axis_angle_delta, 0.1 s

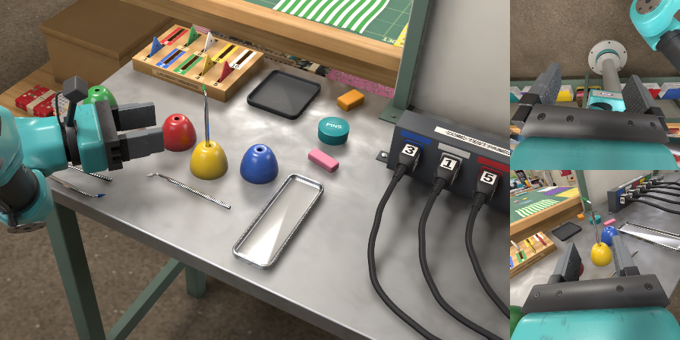R 778 61 100, 87 -50 -1, -50 -87 0, 50. L 537 279 294, 0 0 -100, 0 -100 0, 94. Camera 329 -530 697, 55 48 -68, 67 -74 2

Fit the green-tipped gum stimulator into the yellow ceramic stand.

right position: -0.6 0.4 0.6; rotation: 0.03 -0.18 -0.98 0.2
